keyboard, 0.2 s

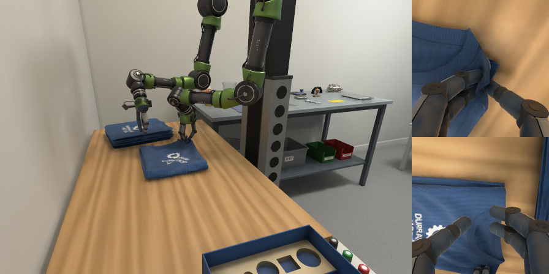R -292 357 1056, 2 100 -5, -48 5 88, 22, tips 0 -20 145, 12 20 147, -12 19 147. L -99 443 1143, -8 100 -4, 80 9 59, 0, tips 0 11 145, 12 -5 147, -12 -5 148. Base. Camera 1284, 0 35 94, 100 0 0

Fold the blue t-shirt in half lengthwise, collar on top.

R> x1 L> d1 w1
